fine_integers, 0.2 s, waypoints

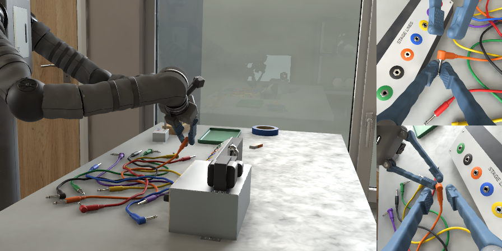R 619 -236 119, 24 75 -62, 81 -50 -30, 25. L 633 -175 80, 12 -75 -66, -96 7 -26, 5. Camera 477 -1558 388, 11 98 -18, 99 -11 2
61889,-23569,11949,-21427,-9981,-7736,2501,63278,-17486,8037,16175,-19452,9956,450

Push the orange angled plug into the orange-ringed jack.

62487,-22555,11436,-21063,-10084,-7373,2501,63468,-17397,7917,15579,-20036,10586,0
